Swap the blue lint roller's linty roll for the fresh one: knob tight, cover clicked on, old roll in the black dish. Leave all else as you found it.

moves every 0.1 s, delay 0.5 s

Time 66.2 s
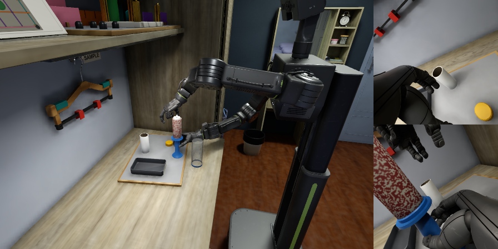C527 R490639470441526424421500562018t512521605i519552605m505552605r491536547l482535543e595622532 L481611486499600501596501527058t512496605i520426605m506426605r492466554l482467549e523541425

L508507485
L504511493499501499500
hold
hold
hold
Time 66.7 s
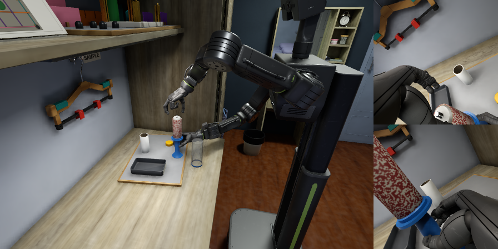C527 R490639470441526424421500562018t512521605i519552605m505552605r491536547l482535543e595622532 L489594471500600501598500521058t512496605i520426605m506426605r492466555l482467550e528520409

hold
L500509500t500495500i500505500m500505500
L500519499
L500524499t500495500i500505500m500505500
L500522499t500496500i500505500m500505500
L501514500t500496500i500505500m500505500
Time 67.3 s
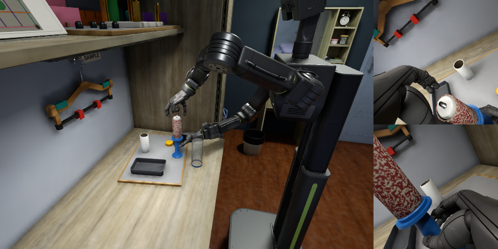C527 R490639470441526424421500562018t512521605i519552605m505552605r491536547l482535543e595622532 L490597469501600500598500519058t512496605i520426605m506426605r492466555l482467550e528521405

L501507500t500496500i500505500m500505500
Lt500496500i500505500m500505500
Lt500496500i500505500m500505500
Lt500499500i500501500m500501500
Lt500496500r500500499l500500499
